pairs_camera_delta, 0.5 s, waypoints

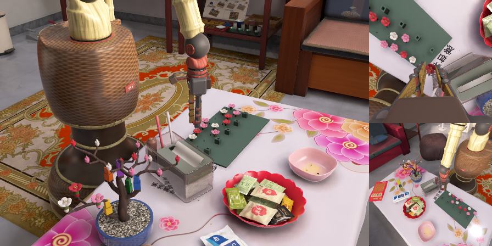R 42 -10 1389, 1 85 52, 16 51 -84, 27. Base. Camera 855, -1 -86 -51

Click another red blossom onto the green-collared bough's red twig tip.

position x=-112 y=+6 z=-168 rotation rx=-0.2 ry=-0.2 rz=+0.4 grip=-4 | base forward=+0 left=+0 turn_left=+0.0
